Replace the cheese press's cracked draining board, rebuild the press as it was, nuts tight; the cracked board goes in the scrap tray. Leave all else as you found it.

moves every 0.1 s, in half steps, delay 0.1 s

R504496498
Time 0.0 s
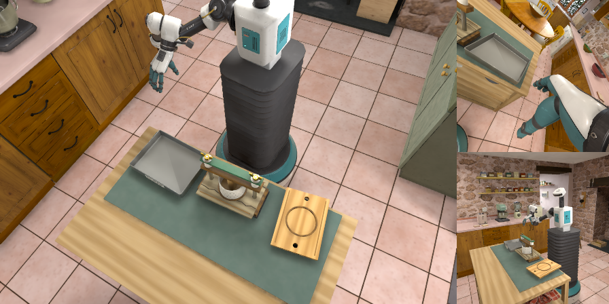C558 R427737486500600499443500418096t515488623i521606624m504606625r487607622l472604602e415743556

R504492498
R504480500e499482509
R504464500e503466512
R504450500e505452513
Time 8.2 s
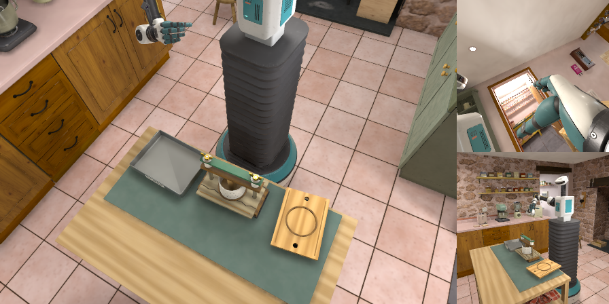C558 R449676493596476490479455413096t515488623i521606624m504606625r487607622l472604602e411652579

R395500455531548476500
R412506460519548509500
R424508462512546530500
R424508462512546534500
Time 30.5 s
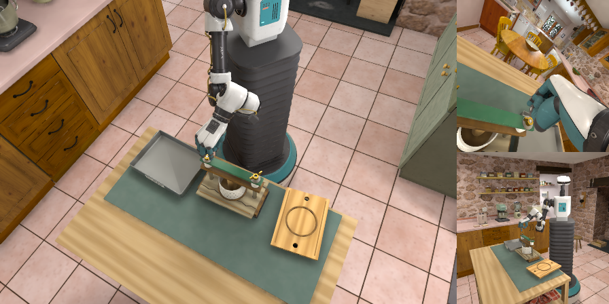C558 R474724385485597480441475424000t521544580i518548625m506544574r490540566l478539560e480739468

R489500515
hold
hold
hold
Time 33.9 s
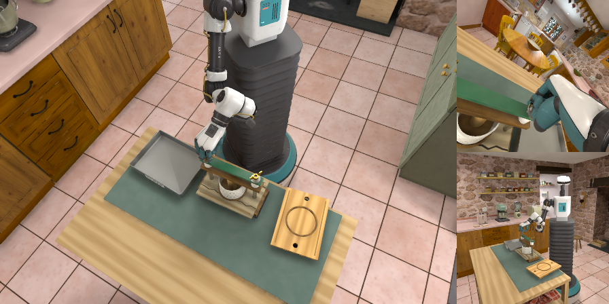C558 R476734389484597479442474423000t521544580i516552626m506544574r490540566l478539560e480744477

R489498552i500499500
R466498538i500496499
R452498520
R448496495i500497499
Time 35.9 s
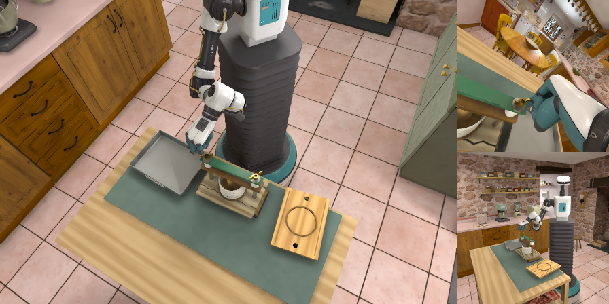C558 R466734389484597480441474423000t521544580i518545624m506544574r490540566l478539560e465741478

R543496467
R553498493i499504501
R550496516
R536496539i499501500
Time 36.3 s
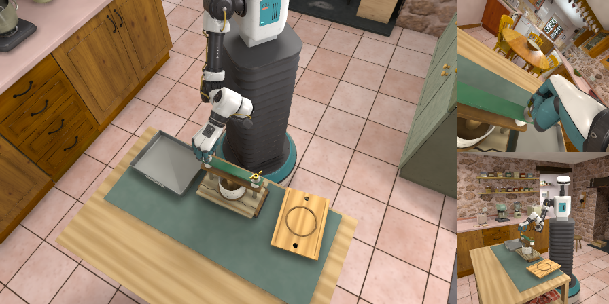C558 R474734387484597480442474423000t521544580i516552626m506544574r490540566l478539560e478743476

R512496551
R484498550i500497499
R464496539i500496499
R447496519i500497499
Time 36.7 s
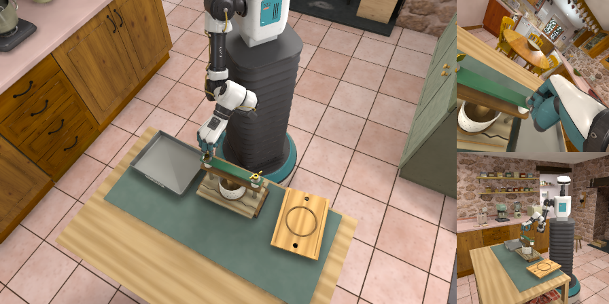C558 R473733395484597479442474423000t521544580i517548625m506544574r490540566l478539560e475745482

R446496494i500497499
R462496470i500498499
R485498452i500499500
R514498451
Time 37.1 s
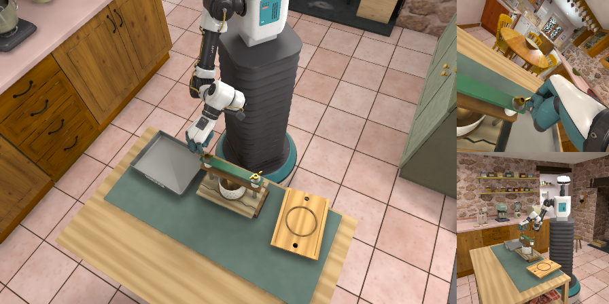C558 R466733390484597480442474423000t521544580i518543623m506544574r490540566l478539560e464741479

R535498458i499502501
R546496481i499505501
R546496503i499504501
R538496519i499503501
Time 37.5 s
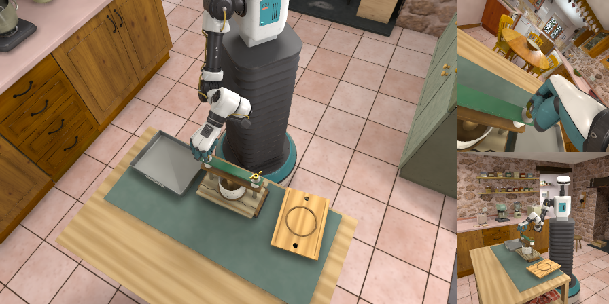C558 R474733386484597480442474423000t521544580i517547624m506544574r490540566l478539560e476742475

R528496527i499504501
R517496530
R506496526i499500500
R500496506i500501500
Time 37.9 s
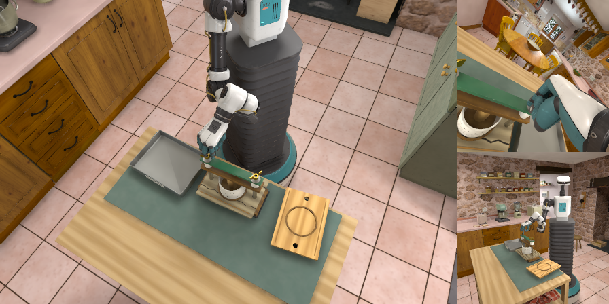C558 R476733391484597479442474423000t521544580i517548625m506544574r490540566l478539560e481744478

R498492490i500501500
R498468484
R499444487
R500450494
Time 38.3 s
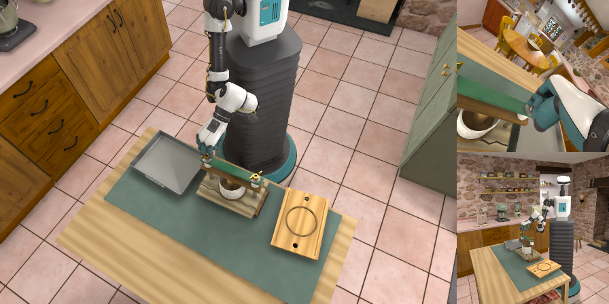C558 R476727388484597479442474423000t521544580i517548624m506544574r490540566l478539560e481742473

hold
hold
R502496504
hold
hold
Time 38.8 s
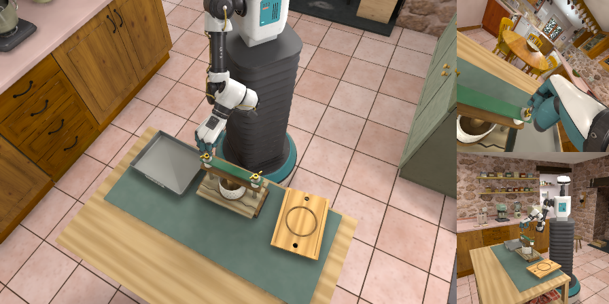C558 R476725388484597479442474423000t521544580i517548624m506544574r490540566l478539560e481741471

hold
hold
R503496503
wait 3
Rt500501503i499504502m500500501
Rt498496521i498526504m499504512r500500505l500499501
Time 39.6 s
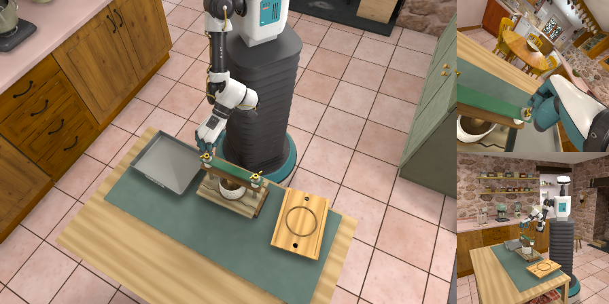C558 R476725388484597479442474423000t521544581i517549625m506544574r490540566l478539560e481741471

Rt496474539i499554499m498525534r499507526l501497514
Rt496443535i502566486m498564537r497546547l497520540
Rt496428507i502552480m499578519r497575536l493563538
Rt496447490i505526485m500556500r498575511l491585507
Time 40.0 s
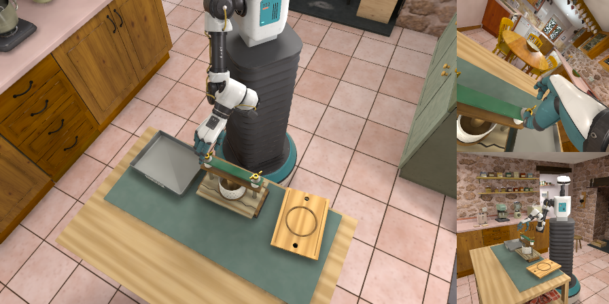C558 R476725388484597479442474423096t516492623i517617616m504602616r487581615l474560602e481741471

Rt498472484i504512491m500525494r501543493l493561487
Rt500491491m500510495r501517493l500524484
Rt501496496r501510494l501508491
R511502495504496498500t501507507i500489509m500490509r500493508l503490509
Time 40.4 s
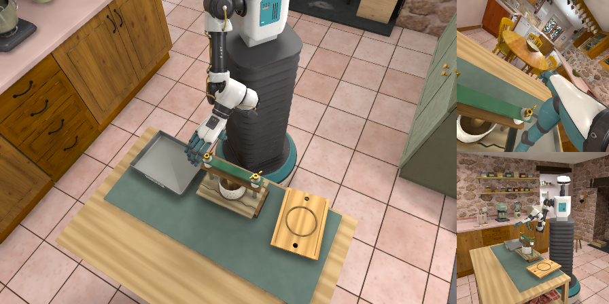C558 R476725388484597479442474423096t514464606i521629607m504629608r487627607l470621588e481741471

R526508485511488495500t501512510m500489510r500491508l502492508
R546516470520478490500i500488509m500488509r500488509l502490509
R568520459526466485500t500509505i500488508m500487508r500487508l501489508
R574518459528464484500i500489507m500488507r500488507l500487508
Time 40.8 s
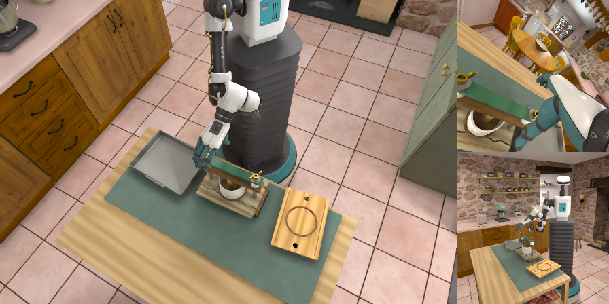C558 R486729382494599492454490412096t515477617i521613620m504612622r487612619l472606601e485738466

R563512470523468486500t500504502i500488506m500488505r500488504l500488507
R543506484513480490500t500504502i500487504m500488502r500488501
R522500495505490496500t500506504i500489502m500489501r500488500
Rt500508504i500489501m500488500r500488500l500491503
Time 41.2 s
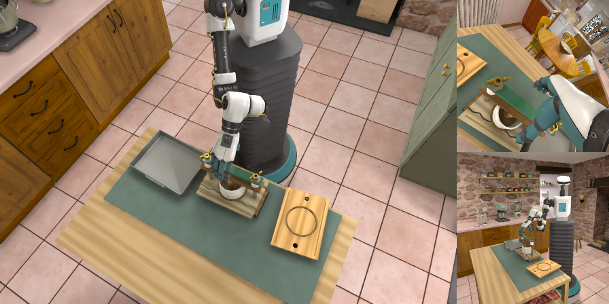C558 R493731379500600501465500406096t515483621i521597626m504597626r488596621l472596607e490734461

Rt500512504i500488500m500488500r500488500l500490503
Rt500513503i500489500m500489500r500495500
Rt500513501i500496500m500495500r500495500
Rt500513500i500497500m500497500
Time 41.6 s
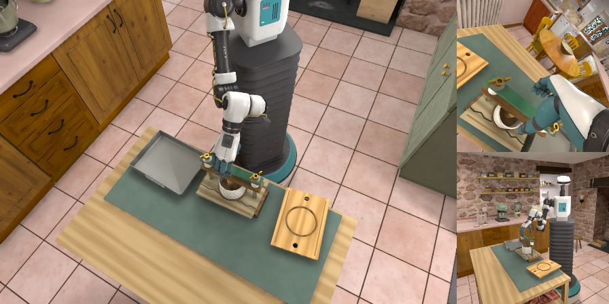C558 R493731379500600500465500406071t515500625i521586626m504586625r488587621l472587609e490734461

R501498502t500511500i500496500m500496500r500495500l500497500
R501512502t500510500
R499530503t500505500
R499548503t500499500i501500500
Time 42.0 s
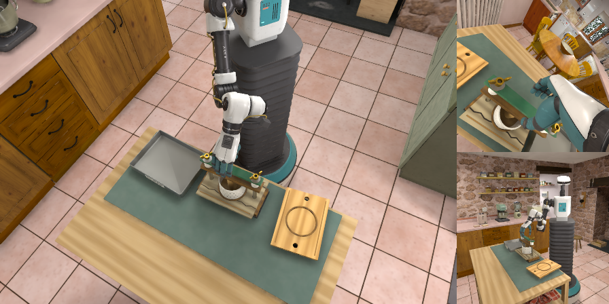C558 R493735379500600500465500406057t515510624i521582626m504582626r488583621l472584609e489735463

R501554502499500498500t500506500i500496500m500498500
R501558502t500502500i500499500m500500499
R501554502t500509499i500496499m500498499
R502544504t500499500i500502500m500501500
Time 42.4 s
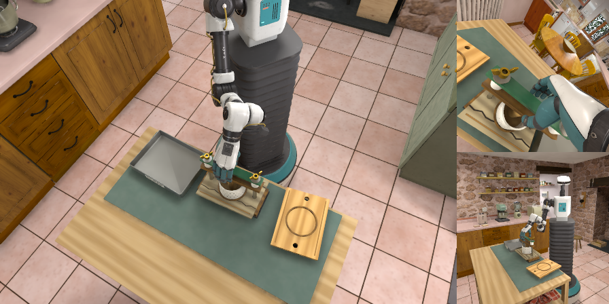C558 R493747378500600500465500406049t515515624i521579625m504581625r488583621l472584609e487739468

R502532504
R502514504
R501504502
hold
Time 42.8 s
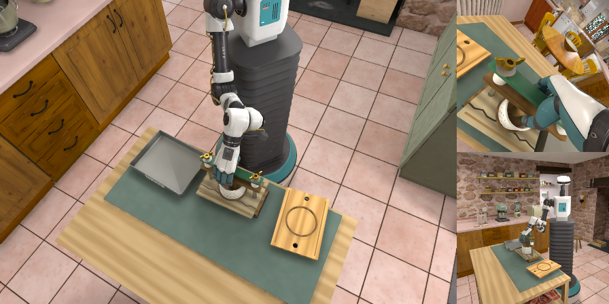C558 R493750379500600500465500406055t515512625i521582626m504582625r488583621l472584609e486740470

hold
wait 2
Rt500505500i500495500m500495500r500495500l500495500
hold
Rt500505500i500495500m500495500r500495500l500495500
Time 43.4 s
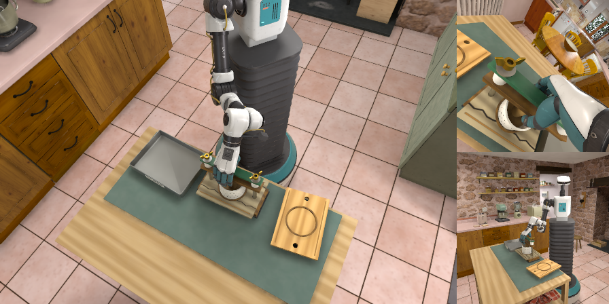C558 R493750378500600500465500406047t515516625i521578626m504577625r488578621l472579609e486740470

Rt500504500i500494500m500495500r500495500l500495500
Rt500504500i500494500m500495500r500495500l500495500
Rt500504500i500494500m500495500r500495500l500495500
Rt500499500i500494500m500495500r500495500l500495500
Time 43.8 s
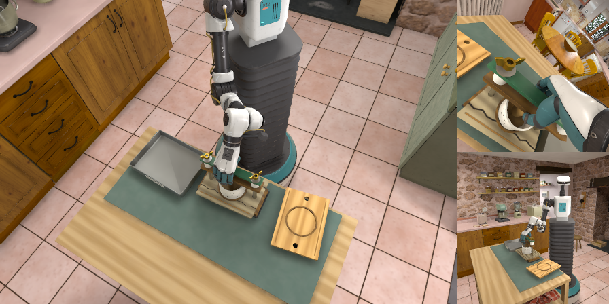C558 R493750379500600500465500406038t515518625i521572626m504571625r488572622l472573609e486740470

Ri500499500m500495500r500495500l500495500
Rm500495500r500495500l500495500
Rm500495500r500495500l500495500
Rt501517497i500490498m500497499r500495500
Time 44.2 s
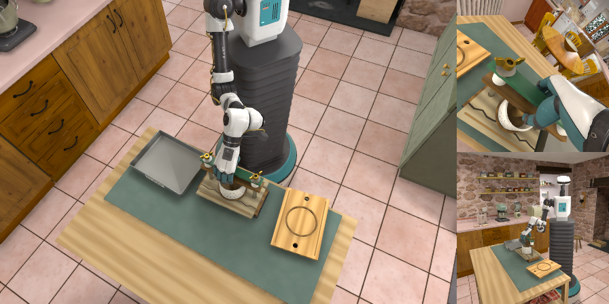C558 R493750378500600500465500406038t515516625i521571626m504568626r488567622l472568609e486740470

Rt503535490i499481495m500493497
Rt505547481i499474491m500489495r500494498
Rm500488495r501493498
Rt504546481i499473490m501486494l501497500
hold
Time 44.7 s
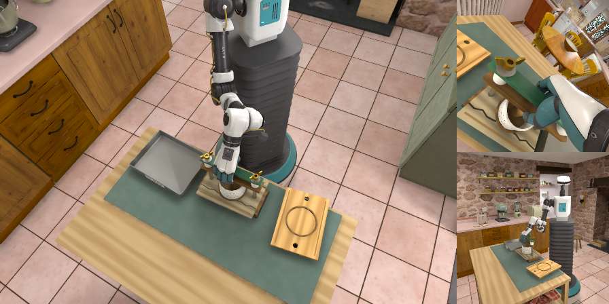C558 R493750378500600500466500406033t516520624i520569625m504568625r488566622l472565609e486740470

Rm501486495
R502496504
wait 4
R500490504
R500482504500500500500
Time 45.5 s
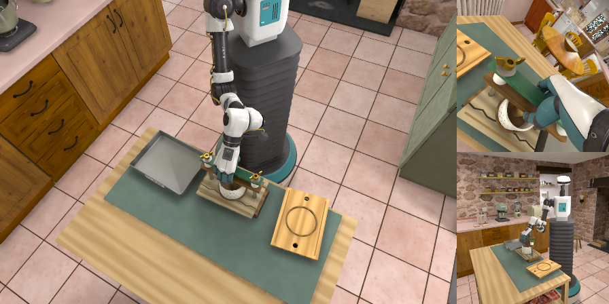C558 R493750379500600500466500406033t516520624i519569625m504568625r488566622l473563609e486740470

R502478504
R502476504
R502482504t503545481r500492497
hold
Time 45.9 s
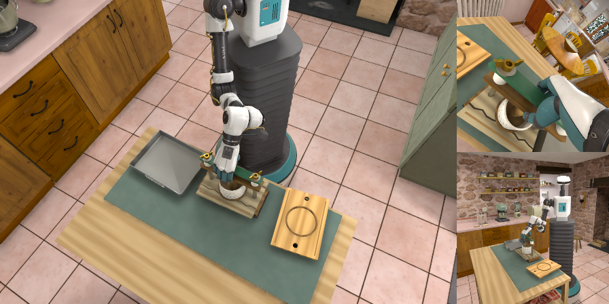C558 R493747379501600500466500406033t515520624i519569625m504568626r487566622l473563609e486740469

hold
hold
R501480502
R503470501501498502500
R503458503
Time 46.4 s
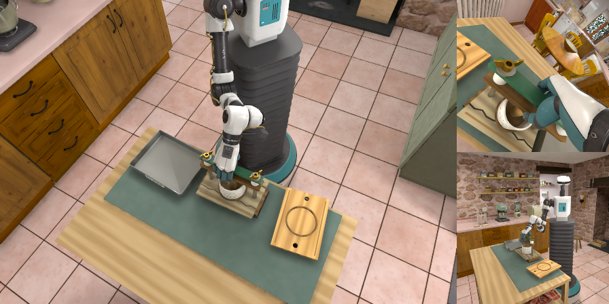C558 R493745379500600500466500406033t515520624i519569625m504568625r487565622l473563609e486739468

R503454503
R502450504
R501452502
R501454502
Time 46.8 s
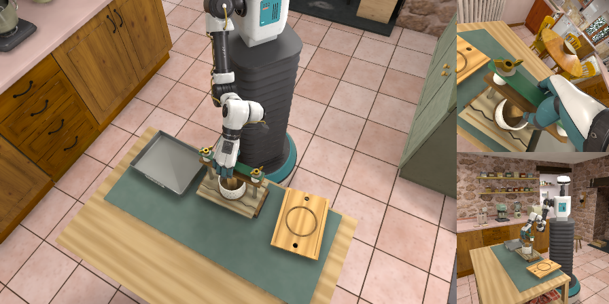C558 R493738379500600500467500406033t516520624i519569625m504568625r487565621l473563609e488736464

R502454504
R502452504
R502454504t502545481r501493498
R502456504
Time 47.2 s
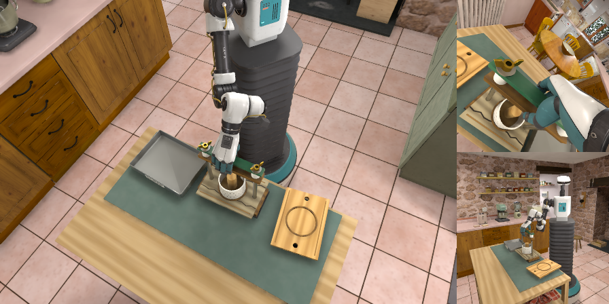C558 R493730379500600500467500406033t516520624i519569625m504568625r487565621l473563609e489733460

R502462504
R501472502
hold
hold
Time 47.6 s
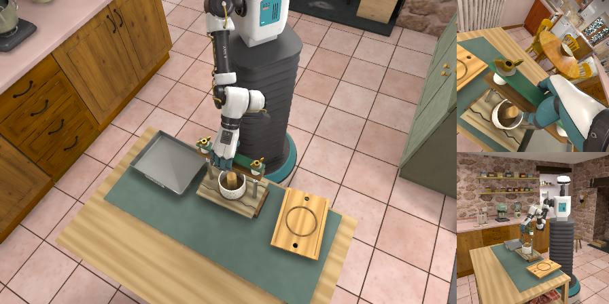C558 R493725378500600501467500406033t515520624i519569625m504568625r487565622l473563609e490731458

hold
R495498489t501545481m501486494
R488502475499498503500
R474514457
R463528446502496504500
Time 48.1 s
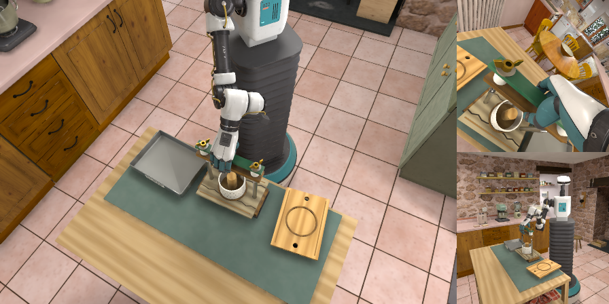C558 R491726375499600500468500405033t515520624i519569625m504568625r487565622l473563609e487730456

R451540444503498503500
R445546449503498503500
R441548457
R437552463501500502500
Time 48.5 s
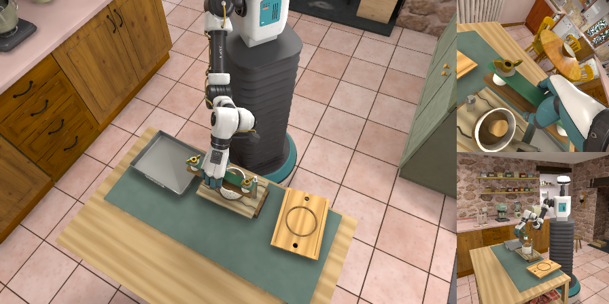C558 R480737363497600503469502405033t515520624i519569625m504568625r487565622l473563609e479727454

R433554469
R432552476502502499500
R426552483502504499500
R426550487
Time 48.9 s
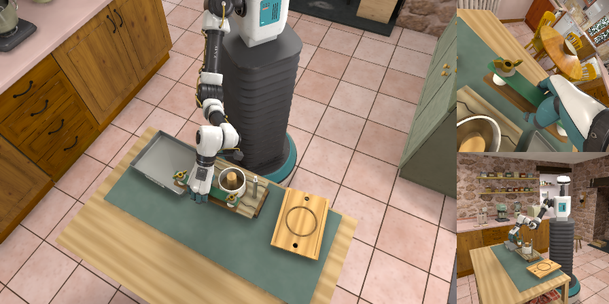C558 R466749357498600505468504405033t515520624i519569625m504568625r487565622l473563609e470725454

R422550493500506500500
R421546498499508498500
R420544505499508498500
R417542508497508499500
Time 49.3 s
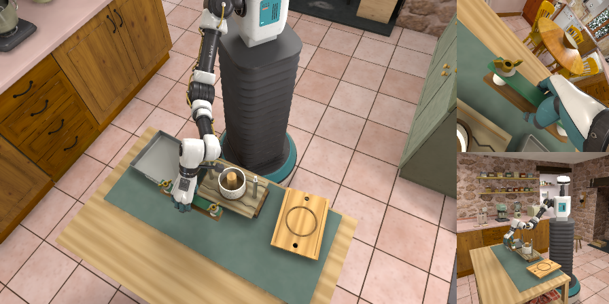C558 R452759356499600506465505407033t515520624i519569625m504568625r487565622l473563609e462724456

R417538513497510499500
R416536517497510499500
R416530522496510500500t500545481m500486494
R413528525496512500500
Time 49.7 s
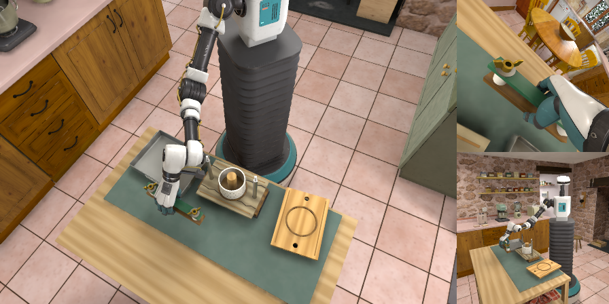C558 R436768358500600504459504409033t515520624i519569625m504568625r487565622l473563609e453723459

R413524529496512500500
R412522532496512500500
R414516538494512502500
R417512541494512502500
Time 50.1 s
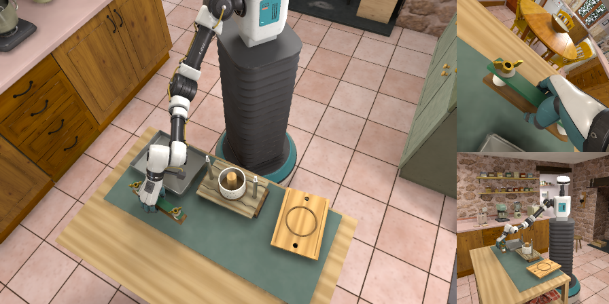C558 R416774363501600501451501413033t513520624i519569625m503568625r487566622l473563609e444721465

R430506546494510502500
R444504547496510500500
R469500545
R490502539
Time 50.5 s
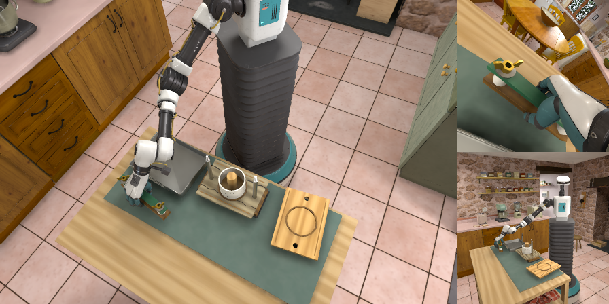C558 R405777371500600498446499416033t513520624i519569625m503568625r487566622l473563609e434719473

R506510530
R512520523
R512522514502500499500
R509520507
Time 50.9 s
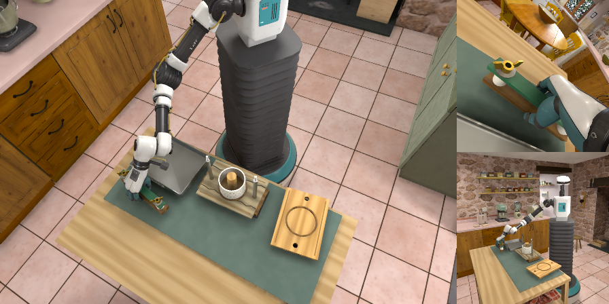C558 R405781376501600498446499416033t513520624i519569625m503568625r487566622l473563609e431720478

R503516503
R503514503
R503504501
hold
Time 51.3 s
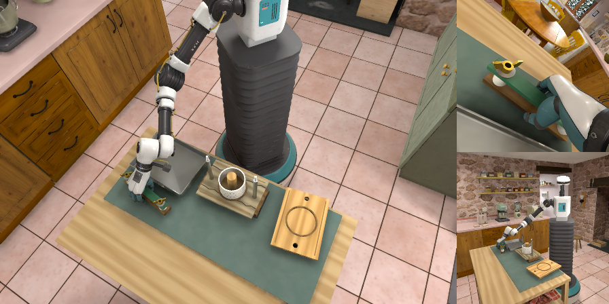C558 R406785376501600499446499416033t513520624i519569625m503568625r487566622l473563609e434722477

hold
R502498504t501535489i501478493m501489496r501494498
Rt500513498i501493499m500496499r500498499
Rt500499500i500501500m500501500r500501500l500501500
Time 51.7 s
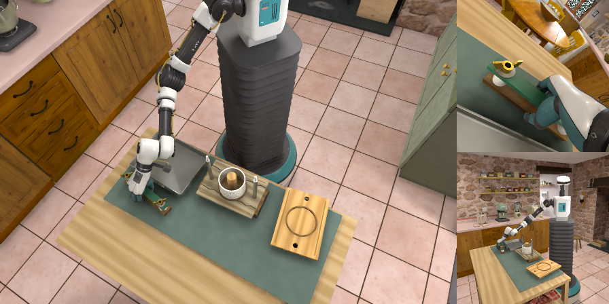C558 R406785376501600499446499416034t513519624i519569626m503568626r487566622l473563609e434722476

Rt500497500i499503500m500503500r500503500l500504500
Rt500496499i499505499m500505499r500505500l500506500
Rt501487499i500516499m501514499r500517500l500520500
Rt501490500i501513500m501513500r501513500l499519500
